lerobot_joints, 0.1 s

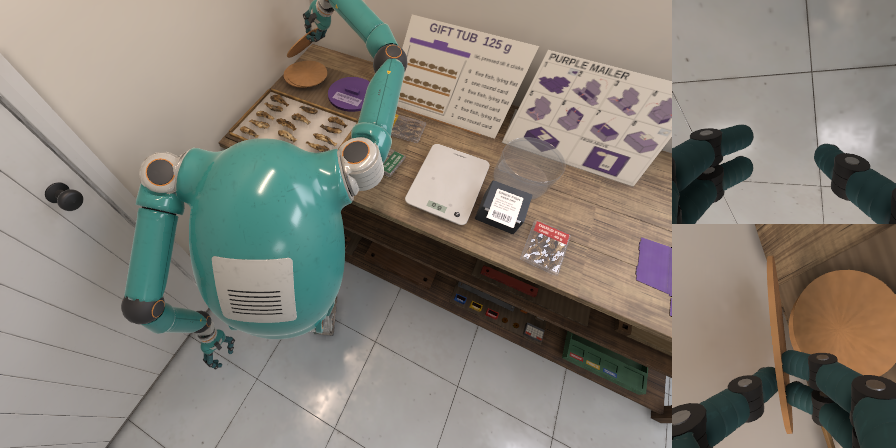R joints 126 47 -69 58 -84 66 -5, 753 -54 972, 44 41 -80, -57 -55 -61, 0, tips 0 -10 145, 12 6 147, -12 7 146. L joints -33 13 -17 79 -164 30 -39, -250 252 340, -30 -11 -95, 77 -61 -17, 39, tips 0 29 146, 12 -28 146, -12 -28 146. Torso joints 323. Base. Camera -454 -212 1678, 51 4 -86, 4 -100 -3
{"right_j1.pos": 125.8, "right_j2.pos": 47.4, "right_j3.pos": -69.1, "right_j4.pos": 57.9, "right_j5.pos": -84.1, "right_j6.pos": 66.3, "right_j7.pos": -4.6, "right_grip.pos": 0, "right_thumb_x.pos": 0.0, "right_thumb_y.pos": -10.1, "right_thumb_z.pos": 145.2, "right_index_x.pos": 11.5, "right_index_y.pos": 5.5, "right_index_z.pos": 146.6, "right_middle_x.pos": -11.5, "right_middle_y.pos": 7.0, "right_middle_z.pos": 146.4, "left_j1.pos": -33.5, "left_j2.pos": 13.5, "left_j3.pos": -16.8, "left_j4.pos": 79.0, "left_j5.pos": -163.7, "left_j6.pos": 30.0, "left_j7.pos": -39.2, "left_grip.pos": 31, "left_thumb_x.pos": 0.0, "left_thumb_y.pos": 28.7, "left_thumb_z.pos": 145.8, "left_index_x.pos": 11.5, "left_index_y.pos": -27.8, "left_index_z.pos": 146.3, "left_middle_x.pos": -11.5, "left_middle_y.pos": -27.8, "left_middle_z.pos": 146.3, "t1.pos": 323.3, "forward.pos": 0.0, "left.pos": 0.0, "turn_left.pos": 0.0}

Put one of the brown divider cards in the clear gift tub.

{"right_j1.pos": 126.5, "right_j2.pos": 58.3, "right_j3.pos": -71.4, "right_j4.pos": 75.5, "right_j5.pos": -89.3, "right_j6.pos": 66.9, "right_j7.pos": 14.9, "right_grip.pos": 0, "right_thumb_x.pos": 0.0, "right_thumb_y.pos": 0.7, "right_thumb_z.pos": 140.5, "right_index_x.pos": 11.5, "right_index_y.pos": -3.0, "right_index_z.pos": 142.2, "right_middle_x.pos": -11.5, "right_middle_y.pos": -0.3, "right_middle_z.pos": 142.7, "left_j1.pos": -33.5, "left_j2.pos": 13.5, "left_j3.pos": -16.8, "left_j4.pos": 79.0, "left_j5.pos": -163.7, "left_j6.pos": 30.0, "left_j7.pos": -39.2, "left_grip.pos": 32, "left_thumb_x.pos": 0.0, "left_thumb_y.pos": 28.4, "left_thumb_z.pos": 145.4, "left_index_x.pos": 11.5, "left_index_y.pos": -28.1, "left_index_z.pos": 146.4, "left_middle_x.pos": -11.5, "left_middle_y.pos": -28.1, "left_middle_z.pos": 146.4, "t1.pos": 323.3, "forward.pos": 0.0, "left.pos": -0.1, "turn_left.pos": 0.0}
